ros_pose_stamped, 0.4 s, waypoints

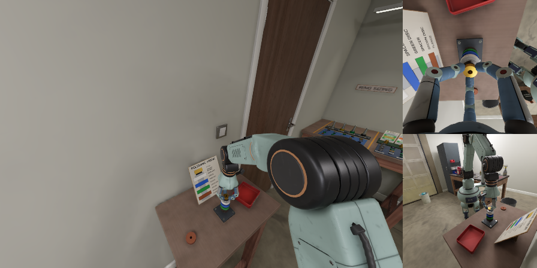R 510 51 129, 0 0 -100, -100 4 0, 22, tips 0 -19 146, 17 10 146, -16 9 146. Base. Camera 64 204 702, 89 -6 -45, -7 -100 0
pose: {position: {x: 0.5095, y: 0.0511, z: 0.1292}, orientation: {x: -0.693, y: 0.721, z: 0.000, w: 0.001}}
gripper: {position: 0.0215}
thumb: {thumb_x: 0.0000, thumb_y: -0.0189, thumb_z: 0.1459}
index: {index_x: 0.0171, index_y: 0.0097, index_z: 0.1464}
middle: {middle_x: -0.0156, middle_y: 0.0085, middle_z: 0.1461}
base: {forward: 0.0000, left: 0.0000, turn_left: 0.000}

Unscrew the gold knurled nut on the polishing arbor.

pose: {position: {x: 0.5084, y: 0.0505, z: 0.1316}, orientation: {x: -0.666, y: 0.746, z: 0.000, w: 0.001}}
gripper: {position: 0.0228}
thumb: {thumb_x: 0.0000, thumb_y: -0.0211, thumb_z: 0.1460}
index: {index_x: 0.0192, index_y: 0.0103, index_z: 0.1465}
middle: {middle_x: -0.0173, middle_y: 0.0091, middle_z: 0.1462}
base: {forward: -0.0001, left: 0.0001, turn_left: 0.000}
